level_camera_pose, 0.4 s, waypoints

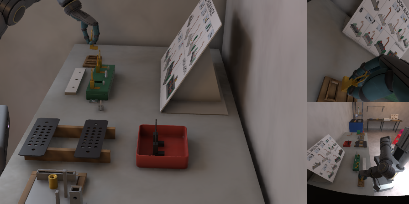R -208 527 1587, 5 100 -2, 89 -5 -45, 4, tips 13 31 105, 21 51 106, 6 45 105. Base. Camera 602, 1 43 90, 100 -3 0
R448632647505600498589495455004t500500500i500500500m500500500 B500500500

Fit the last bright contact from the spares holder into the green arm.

R451615627512599498588488454000t501505498i499497499m500499500
